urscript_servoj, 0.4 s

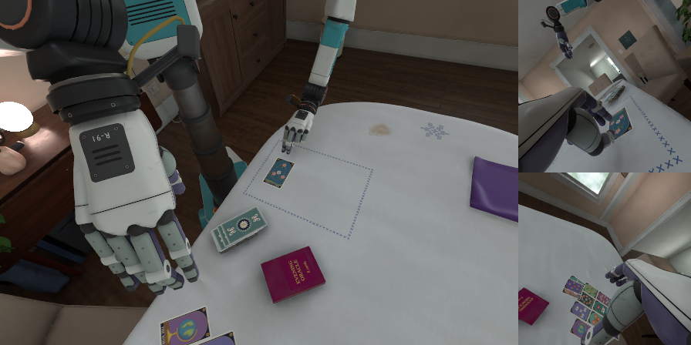R joints 92 18 -88 81 -123 77 -113, 633 14 414, 0 0 -100, 100 0 0, 93, tips 15 -10 122, 21 103 119, 4 105 123, -13 105 119, -28 101 98. L joints 13 71 -90 92 -127 -48 173, 252 278 44, 39 -41 -82, -61 55 -57, 15, tips 15 -32 122, 24 -62 123, 6 -63 122, -9 -31 76, -18 -31 66. Torso joints 542. Camera 773 94 659, -60 8 -80, 27 96 -10
servoj([1.6110, 0.3090, -1.5342, 1.4202, -2.1386, 1.3414, -1.9745]) # right
rq_move(0) # right
set_thumb([0.015, -0.010, 0.122]) # right
set_index([0.021, 0.103, 0.119]) # right
set_middle([0.004, 0.105, 0.123]) # right
set_ring([-0.013, 0.105, 0.119]) # right
set_little([-0.028, 0.101, 0.098]) # right
servoj([0.2271, 1.2357, -1.5628, 1.6019, -2.2161, -0.8434, 3.0207]) # left
rq_move(214) # left
set_thumb([0.015, -0.032, 0.122]) # left
set_index([0.024, -0.062, 0.123]) # left
set_middle([0.006, -0.063, 0.122]) # left
set_ring([-0.009, -0.031, 0.076]) # left
set_little([-0.018, -0.031, 0.066]) # left
set_torso([0.542])

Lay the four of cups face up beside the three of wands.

servoj([0.3432, 1.3325, -1.7101, 1.7713, -1.9757, -0.8054, 3.0154]) # left
set_thumb([0.015, -0.033, 0.122]) # left
set_middle([0.006, -0.062, 0.122]) # left
set_ring([-0.009, -0.032, 0.077]) # left
set_little([-0.018, -0.033, 0.071]) # left
